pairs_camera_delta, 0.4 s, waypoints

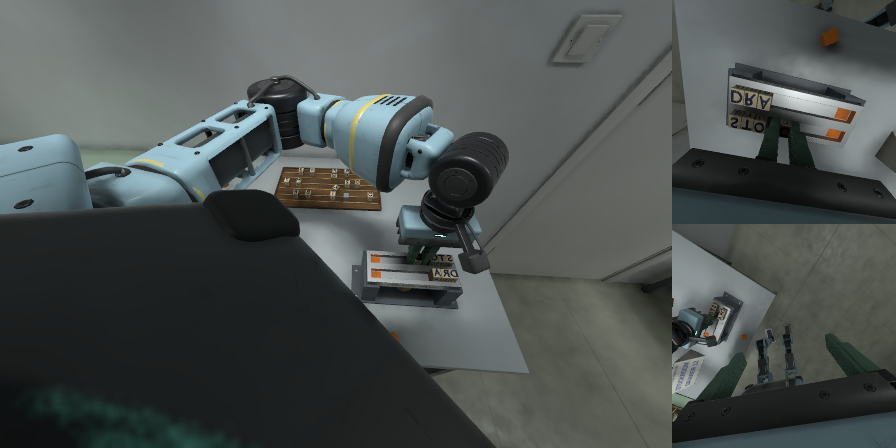R 315 65 56, 0 63 78, 65 59 -48, 110. L 158 65 433, 0 62 78, -100 -6 4, 14. Base. Head 50 51. Camera 478, 0 -63 -78

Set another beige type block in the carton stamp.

L: position x=+0 y=+0 z=+0 grip=+15 | base forward=+0 left=+0 turn_left=+0.0 | head pan=-0.1 tilt=-0.1
